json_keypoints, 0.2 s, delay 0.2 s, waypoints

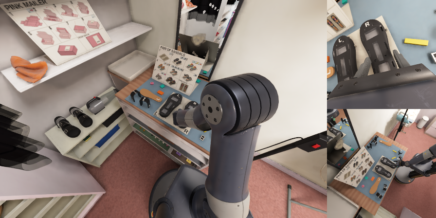R 421 292 80, 65 0 -76, -12 -99 -10, 67. Base. Camera 1 197 707, 49 34 -81, 58 -82 0
{"arm": {"points": [343.8, 292.0, 171.6, 426.6, 335.0, 84.4, 416.2, 248.9, 75.6]}, "base": [0.0, 0.0, 0.000]}

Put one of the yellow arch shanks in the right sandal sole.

{"arm": {"points": [367.2, 262.7, 189.3, 440.6, 281.6, 93.1, 414.3, 243.5, 77.9]}, "base": [-0.1, -0.2, 0.000]}
